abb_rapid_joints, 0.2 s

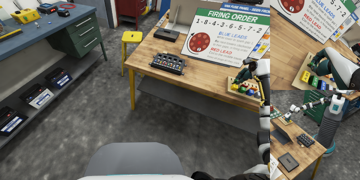R joints 29 55 78 39 -73 18, 506 -630 56, 0 0 -100, 87 -49 0, 4, tips 15 37 124, 23 56 125, 7 56 125, -10 41 57, -22 41 52. Torso joints 301. Base. Camera 101 -7 531, 59 0 -81, -1 -100 0
MoveAbsJ [29.1,54.8,77.6,39.2,-72.6,18.5], vmax, fine, tool0;
g_MoveTo 4.5;
Set_thumb [15.1,36.6,124.2];
Set_index [23.2,56.4,125.2];
Set_middle [6.5,55.8,125.2];
Set_ring [-10.1,41.5,56.7];
Set_little [-21.7,41.5,51.6];
Set_torso [301.0];
Set_base [0.0,0.0,0.0];

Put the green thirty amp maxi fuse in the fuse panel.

MoveAbsJ [30.1,55.8,78.6,40.0,-74.4,18.7], vmax, fine, tool0;
g_MoveTo 0.0;
Set_thumb [16.1,47.9,120.7];
Set_index [23.0,51.1,123.4];
Set_middle [6.0,49.0,122.1];
Set_ring [-10.1,43.5,55.7];
Set_little [-21.6,41.5,50.6];
Set_base [0.1,0.1,0.0];
